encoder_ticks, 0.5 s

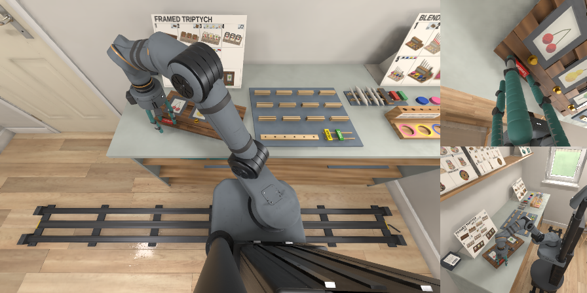R joints -33 -26 28 80 -25 86 -41, 394 428 32, 0 0 -100, 96 -26 0, 65. Torso joints 549. Base. Camera 4 170 564, 47 1 -89, 3 -100 0
1671,1752,2364,2955,1764,3028,1587,65,549,0,0,2048

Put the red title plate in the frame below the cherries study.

1670,1752,2362,2954,1763,3031,1586,80,549,0,0,2048
